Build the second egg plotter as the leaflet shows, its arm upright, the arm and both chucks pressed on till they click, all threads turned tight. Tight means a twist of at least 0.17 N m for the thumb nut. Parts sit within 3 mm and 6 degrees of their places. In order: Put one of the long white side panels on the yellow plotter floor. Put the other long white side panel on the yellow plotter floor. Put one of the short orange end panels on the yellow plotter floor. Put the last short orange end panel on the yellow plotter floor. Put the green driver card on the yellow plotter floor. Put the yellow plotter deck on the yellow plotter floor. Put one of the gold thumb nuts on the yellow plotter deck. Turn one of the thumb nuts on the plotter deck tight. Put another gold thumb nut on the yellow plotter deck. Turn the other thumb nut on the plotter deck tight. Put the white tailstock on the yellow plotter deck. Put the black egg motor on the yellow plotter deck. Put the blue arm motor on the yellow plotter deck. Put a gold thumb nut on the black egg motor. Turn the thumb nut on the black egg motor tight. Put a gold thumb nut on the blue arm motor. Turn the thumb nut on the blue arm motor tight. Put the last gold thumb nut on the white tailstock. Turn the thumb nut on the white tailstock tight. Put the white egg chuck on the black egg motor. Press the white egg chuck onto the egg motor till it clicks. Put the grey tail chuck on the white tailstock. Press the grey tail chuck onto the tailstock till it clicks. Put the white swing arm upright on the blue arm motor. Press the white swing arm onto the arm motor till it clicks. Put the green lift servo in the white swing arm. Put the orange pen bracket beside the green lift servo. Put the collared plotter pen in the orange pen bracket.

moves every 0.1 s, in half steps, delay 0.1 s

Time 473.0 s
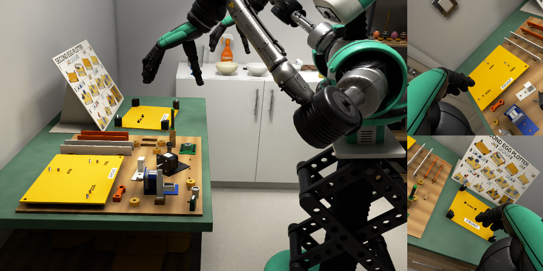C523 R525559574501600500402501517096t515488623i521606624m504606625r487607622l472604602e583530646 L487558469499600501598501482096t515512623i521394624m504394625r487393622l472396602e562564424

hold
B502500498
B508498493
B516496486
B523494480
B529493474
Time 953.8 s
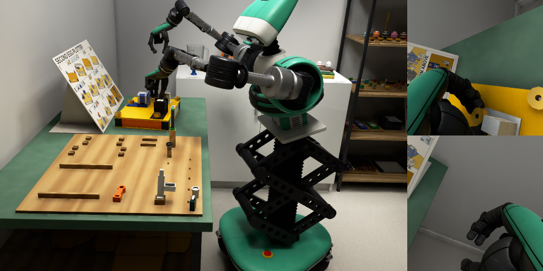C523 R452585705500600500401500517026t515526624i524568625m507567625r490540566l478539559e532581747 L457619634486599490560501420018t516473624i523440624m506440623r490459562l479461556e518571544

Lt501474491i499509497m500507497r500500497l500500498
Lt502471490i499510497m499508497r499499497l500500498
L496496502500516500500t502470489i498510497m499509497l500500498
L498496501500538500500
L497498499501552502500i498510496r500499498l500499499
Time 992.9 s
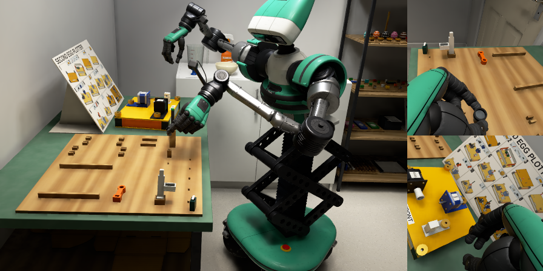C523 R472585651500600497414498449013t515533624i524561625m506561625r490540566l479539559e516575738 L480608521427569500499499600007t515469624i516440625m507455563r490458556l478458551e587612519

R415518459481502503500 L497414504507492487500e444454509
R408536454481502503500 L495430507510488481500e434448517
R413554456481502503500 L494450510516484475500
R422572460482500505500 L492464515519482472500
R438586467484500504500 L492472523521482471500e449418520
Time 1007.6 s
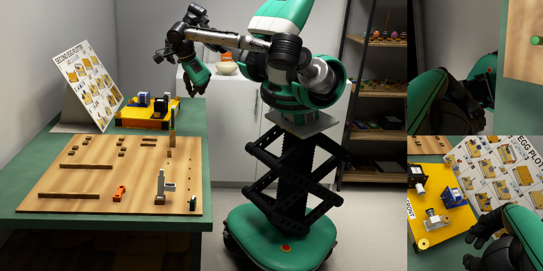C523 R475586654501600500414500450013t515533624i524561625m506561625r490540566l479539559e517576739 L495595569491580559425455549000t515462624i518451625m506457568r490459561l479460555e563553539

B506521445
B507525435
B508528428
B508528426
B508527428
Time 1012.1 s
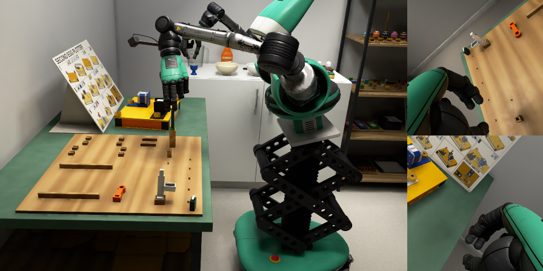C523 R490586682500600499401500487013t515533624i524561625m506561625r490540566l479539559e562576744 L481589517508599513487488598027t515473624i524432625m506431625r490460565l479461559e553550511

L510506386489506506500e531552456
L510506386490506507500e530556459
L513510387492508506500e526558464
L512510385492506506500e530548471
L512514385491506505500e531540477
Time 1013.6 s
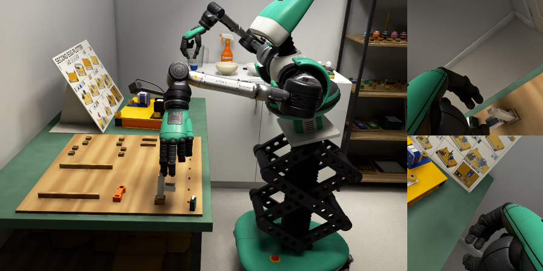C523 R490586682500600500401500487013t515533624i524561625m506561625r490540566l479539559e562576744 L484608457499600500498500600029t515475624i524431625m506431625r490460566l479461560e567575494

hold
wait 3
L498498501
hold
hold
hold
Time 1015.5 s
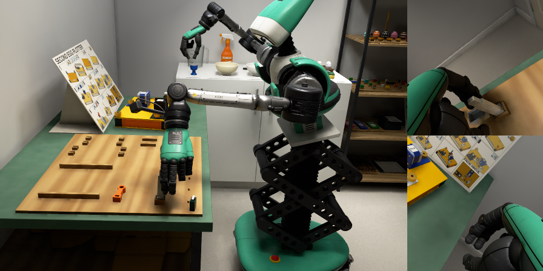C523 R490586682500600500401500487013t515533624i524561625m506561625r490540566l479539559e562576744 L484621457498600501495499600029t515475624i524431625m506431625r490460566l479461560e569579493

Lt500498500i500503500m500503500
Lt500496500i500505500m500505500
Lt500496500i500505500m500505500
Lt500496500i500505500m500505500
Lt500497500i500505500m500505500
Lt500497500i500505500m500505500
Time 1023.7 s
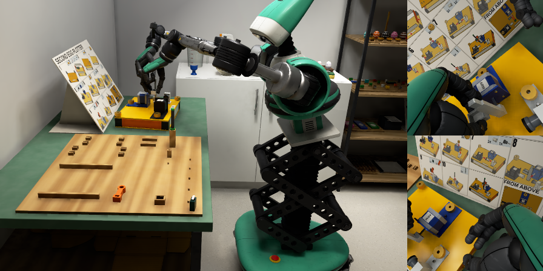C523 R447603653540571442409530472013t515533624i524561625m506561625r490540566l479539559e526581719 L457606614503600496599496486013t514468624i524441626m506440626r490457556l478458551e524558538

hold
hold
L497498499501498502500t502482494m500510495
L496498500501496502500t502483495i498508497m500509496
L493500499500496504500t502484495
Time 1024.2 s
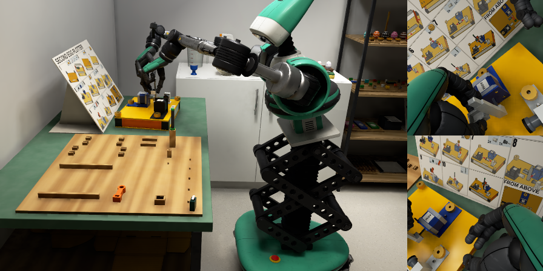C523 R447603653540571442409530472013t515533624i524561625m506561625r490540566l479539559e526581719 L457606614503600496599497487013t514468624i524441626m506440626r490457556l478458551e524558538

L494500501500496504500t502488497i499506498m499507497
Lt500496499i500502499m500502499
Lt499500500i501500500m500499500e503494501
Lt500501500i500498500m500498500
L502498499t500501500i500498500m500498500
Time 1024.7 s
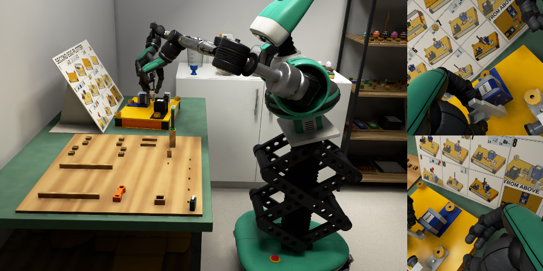C523 R447603653540571442409530472013t515533624i524561625m506561625r490540566l479539559e526581719 L455606614501600497599499489015t514470624i524440625m507439626r490457556l478458551e524558539

Lt500502500i500497500m500498500
Lt500505500i500493500m500494500r500501501l500501501
Lt501506500i500492500m500493500r500500503
Lt501503500r500501504l501502505
Lr500500505l501501504
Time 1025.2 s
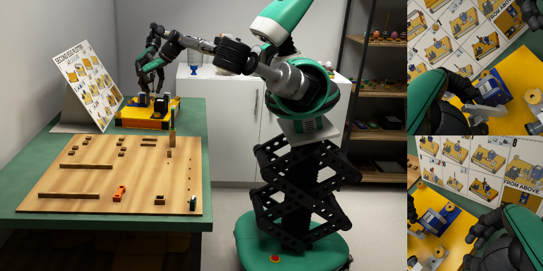C523 R447603653540571442409530472013t515533624i524561625m506561625r490540566l479539559e526581719 L455606614501600497599499489026t514474624i524433625m507433626r490458557l478459551e524557539

Lr500502506l501502504
L501494493503500501500r500501504l500501505
R500498500t500497500i500503500m500503500 L502488483506502503500
R501490497503502501500t500494500i500506500m500506500 L507480476507502510500r500500502
R504480491506502503500 L518474475506502515500
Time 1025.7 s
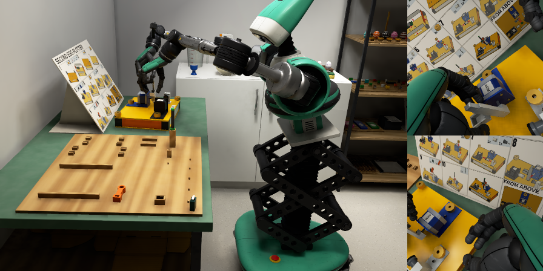C523 R447603653540571442409530472013t515533624i524561625m506561625r490540566l479539559e526581719 L455605613500600499599500489030t515475624i524430625m507430626r490459564l479461559e525558537

R508466477516504509500 L535480481504500525500
R512454462526508515500 L549492494504500534500t500498500i499503500m500504499r500501501
R516450437535510520500 L548504506504500537500t500496500i499506500m500506499e526492468
R520454419542512523500 L539508513504500537500t500496500m500506500e516494483
R525464405549514524500 L529514516504500537500t500496500i500506500m500505500e505500493
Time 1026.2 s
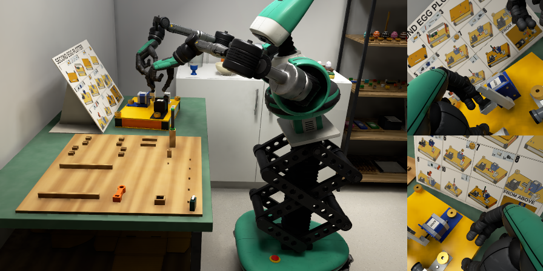C523 R449595647531583453405525482024t515527624i524566625m506567625r490540566l479539559e526574717 L463602610477597503597523489025t515474624i524433626m507434625r490460566l478461559e532556526

R526472400552516525500 L524516519504500538500t500496500i500506500m500505500
R527482397552516522500 L517520523504500538500i500506500m500505500
R525492401551514520500 L510524524504500537500t500496500i500506500m500505500
R519498415551514519500 L504528525504500537500t500496500i500506500m500505500
R515504431544512515500 L501530524504500537500t500496500i500506500m500505500e469524535
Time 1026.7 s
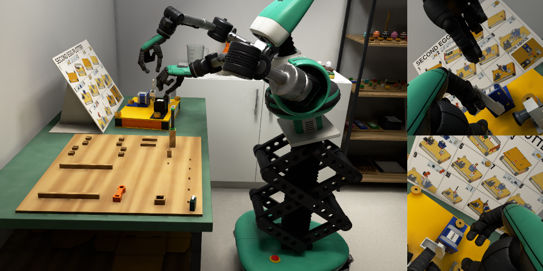C523 R454590624510599491401510502024t515527624i524567625m506567625r490540566l479539559e521557696 L467605615447585507584553490012t515468624i523442626m507441625r490460566l478461559e530559527

R510506454533510512500 L500530525503500535500t500496500i500506500m500505500e468522537
R507506474522506507500 L498530522502500530500t500496500m500505500e470524536
R502504492511504503500 L494530514501500524500t500496500i500503499
L488530507502500517500t500496500
L486522503502500512500t500496500
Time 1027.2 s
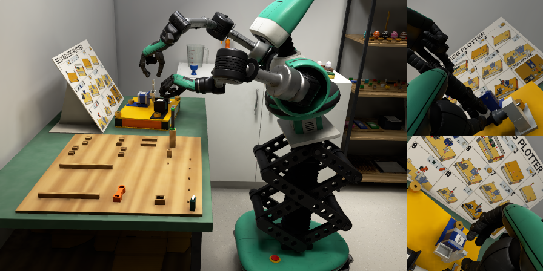C523 R456591614502598517401500511024t515527624i524567625m506567625r490540566l479539559e520552678 L466613620426567509567574492000t515462624i524449626m507449625r490460566l478461559e523565535

L491520500500500509500
Lt500496498i499502499m499503498r500500499
Lt501491496i499505498m499505497r500500497l501499498
L500500500t501486494i498507497m499507496
Lt500495498i499503499m500502499r500500497l501499497
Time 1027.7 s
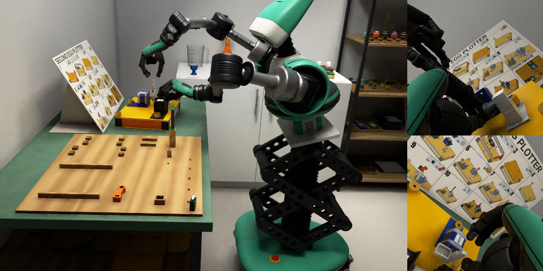C523 R455591614502599517401500511024t515527624i524567625m506567625r490540566l479539559e520552678 L464616620422562509561579493000t515459624i523450625m506450625r490460565l479461559e521569537

Lt500498500i499502500m500501500r500500497l500500498
Ll500500498
Lr500499498l500500498
hold
hold
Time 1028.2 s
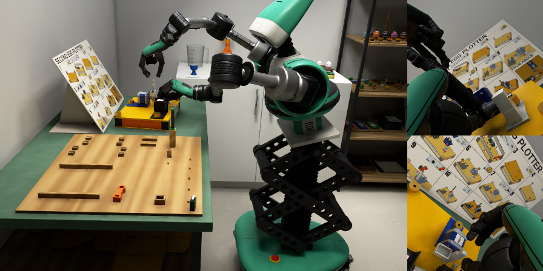C523 R455591614502599517401500511024t515527624i524567625m506567625r490540566l479539559e520552678 L464616620422562509561579493000t515459624i523450626m506450625r491459560l479460555e521569537

R501508502502498499500
R500518504502496499500
R500528504
R500530504500498500500
R500526504
R502516504 L500500500501500502500
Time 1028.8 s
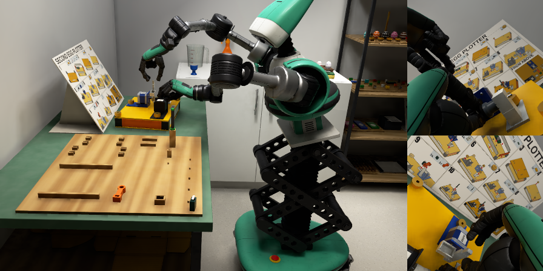C523 R455596615502598518400501509024t515527624i524567625m506567625r490540566l479539559e519554679 L464616620422562509561579493000t515459624i523450626m506450625r491459560l479460555e521569537

R501506502
hold
R500500500
Rt500506500i500496500m500496500
hold
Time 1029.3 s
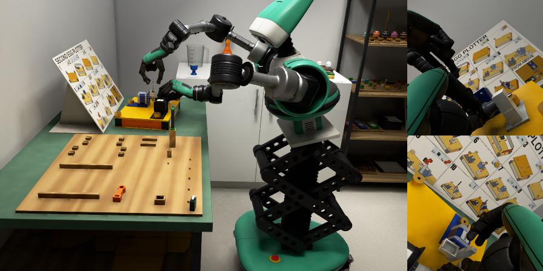C523 R455598615502598518400501509024t515527624i524566625m506567625r490540566l479539559e519554680 L463616620422561510561579493000t515459624i523450626m506450625r491459560l479460555e520569537

Rt500506500m500496500
Rt500505500i500496500m500496500
Rt500504500i500496500m500496500
Rt500505500i500496500m500496500
Rt500505500i500496500m500495500
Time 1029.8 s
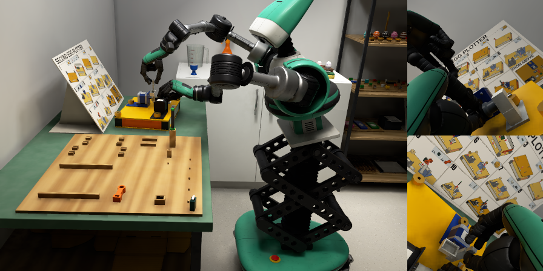C523 R455598615502598518400501509009t515536625i524560625m506560625r490540566l479539559e519555680 L463616620422561510561579493000t515459624i523450626m506450625r491459560l479460555e520569537

Rt500505500i500496500m500496500
Rt500505500i500496500m500495500
Rt500500499i500495500m501500500
Rt500500499i500495500
Rt500502499m500499499
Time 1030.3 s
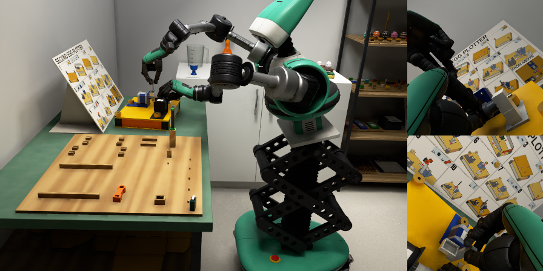C523 R455598615502598518400501509002t515538625i524555626m506557626r490540566l479539559e519554680 L464616620422561510561579493000t515459624i523450626m506450625r491459560l479460555e520569537

Rt501508498i499499499m500496499
Rt501512497i498498498m499494498r500500497l500500497
Rl501500497
hold
Rt501509497r500500497l501501498
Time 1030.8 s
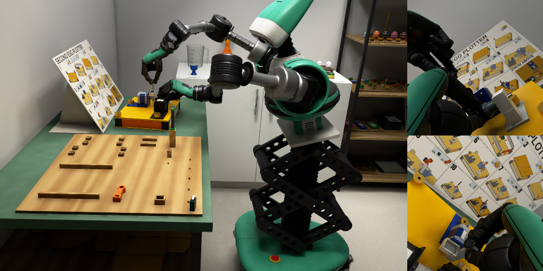C523 R455598615502598518400501509000t514541624i523553625m506557626r490540563l479539557e519555680 L463616620422561510561579493000t515459624i523450626m506450625r491459560l479460555e520569537

Rl500500498
hold
Rm500494497r500500497l500500498
R501498502497500499500l500501498
R501498506493500499500t501510497r500500497l501501498 L498498501
R502498512487502500500m500493497r500501498l500501498 L494498501
R500498518481502503500 L490498503
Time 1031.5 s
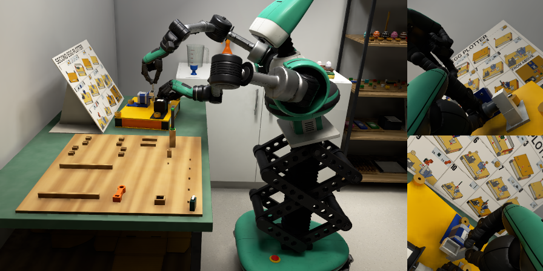C523 R456598616502599515400501509000t514541624i523554625m506557626r491540558l479540553e519555681 L463616620422561510561579493000t515459624i523450626m506450625r491459560l479460555e520569537

R500498518481502503500r499501499 L490498503
R500498513483502502500r499501499l500501499 L492498502
R502498508488502499500 L495500498
Rr500501499 L497500499
Le501494502
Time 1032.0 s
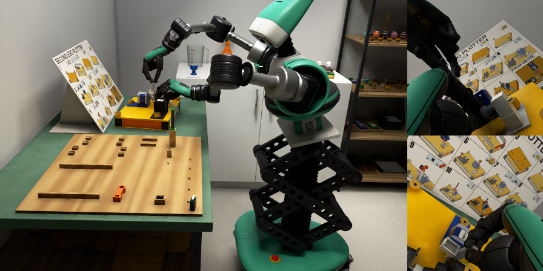C523 R456598618501600501401501510000t515541625i523554625m507557626r490541557l478542551e520556691 L461616621422561510561579493000t515459624i523450626m506451625r491459560l479460555e520569537

hold
Rr500501499
hold
L496500500
L491500500
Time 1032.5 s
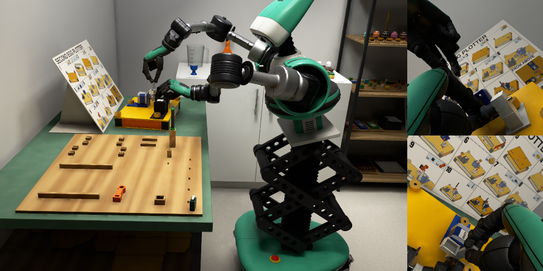C523 R456598618501600502401501510000t515541625i523554625m507557626r490542556l478542551e520556691 L461616621422561510561579493000t515459624i523450626m506451625r491459560l479460555e520569538

L487502500
L480504501
Rt500510496m499491496 L476508501
Rt500511496m499490495 L473510501
Rm499490495 L473514501
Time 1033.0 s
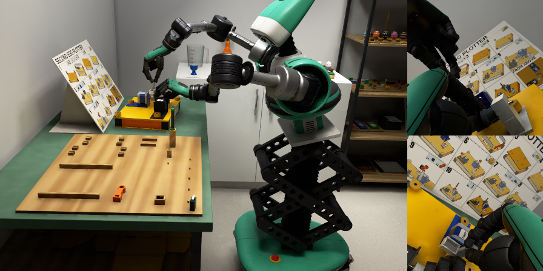C523 R456598618501600502401501510000t515542624i523554625m507558626r490543556l478542551e520556691 L460615621421560510560580493000t516461625i523451625m505457622r491459560l479460555e520569538

hold
L477516499
Lm501491505
Lt500495498
Lt499493498i500502499m501492505
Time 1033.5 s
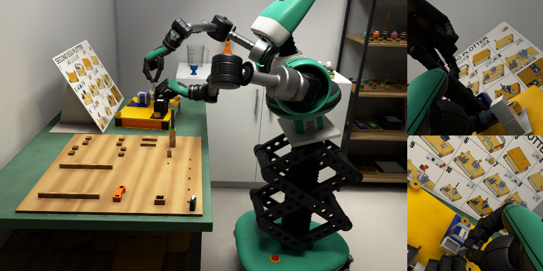C523 R456598618501600502401501510000t514542624i523554625m507558626r490543556l478542551e520556691 L459615621420560510559580494000t516461625i523451625m505460619r491459560l479460555e520570539

Lt500489496i499504498m501494504
L481514499t500488496i499505498r499499498l500499498
L487514498t500489496m501494504
Rt500505499i500499500m499495498 L495510496500502496500t499493498i499504499m501492505e504492498
Rt500501500i500501500m500500501 L506508494
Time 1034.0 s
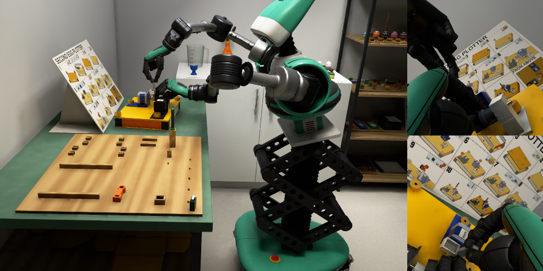C523 R456598618501600502401501510000t514542624i523554625m507558626r490543556l478542551e520556691 L459616621421560510560580493000t517459624i524450625m505461619r490458559l478459553e520570538

Rt500500499m500502500 L515496494500500496500i499503498m501493504l500500501
Rt500500499i500502500 L521484493t499493498
Rt500499499i500503500m500503499 L523474497t499493497i498504498l501500500
Rt501499499i500504500m500504500 L520478499l501500499
R499496503t501490500i500509500m500508500r500500503l500499503 L511486499t499493498i499503499l501500500
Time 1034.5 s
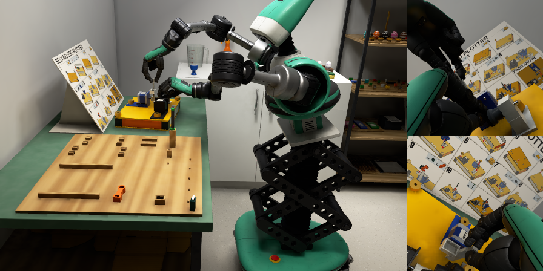C523 R456598618501600502401501510005t514538624i523556625m506560626r490543556l478542551e520556691 L463613620422562510562578493000t516458624i524451625m506457621r490458559l478459553e521567536

R498490501t501486500i500510501m500508500r500499503 L504492500t500489497i499505498m500497502r500500499l500500499
R500480500t501489500m500504499r500498507l501498506 Lt500489496r500499498
R502472499t500495500r500499504 Lt499499499i500499500m500493504
R502470499m500499500r500499503l500500503 Lt498500499r500500502l501500502
R500474500r500500502l500500502 Lr500501504l501501503
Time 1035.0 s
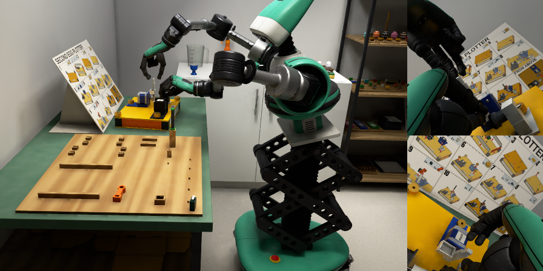C523 R456593619501600501401501510026t515526624i523566626m506567625r490541562l479540557e520555690 L464612620422562510562578493000t516458624i524451625m505457622r490457557l478459552e522567535

R500484500r500500502l500500502 Lt499497499m500495503
Rr500500502
Rr500500502 Li500499500
Rl500499501
Rr500500502
Li501499500
R505494504
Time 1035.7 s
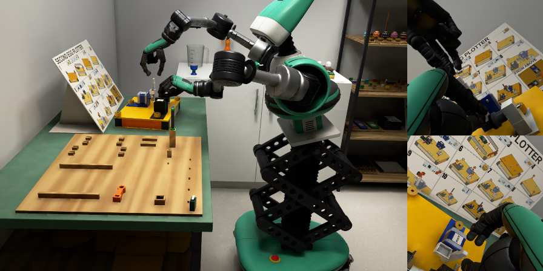C523 R456591618501600502401501510026t515526624i523567626m506567625r490541566l478539560e521553690 L464612620422562510562578493000t515459624i523451625m505452624r490459561l479460555e522567536

R508488511 Lt499497498
R518480534498502501500
R529476555 L500496500i501496501
R541476578500504500500 L500484500t499501500i502492502m500495501r500501501l500500501
R548482590 L500466500t499509500i501487501m501487501r500500502l500500502e509478495
